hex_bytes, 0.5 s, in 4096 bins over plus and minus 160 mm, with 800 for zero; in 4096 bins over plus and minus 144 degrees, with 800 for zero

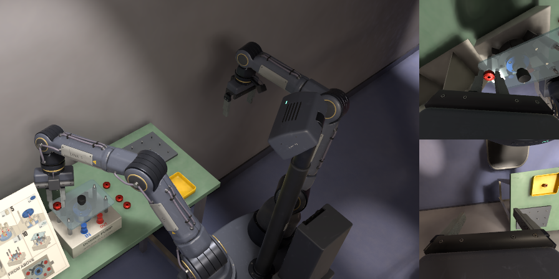R 254 1223 1399, 0 100 0, -74 0 -67, 110. L -303 1333 996, 7 95 -30, 98 -1 20, 24. Base. Camera 1479, 9 71 70, 99 -12 0

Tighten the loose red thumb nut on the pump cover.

7FF7FB8028008008000007E882F80590F7FAB56FFF800800800
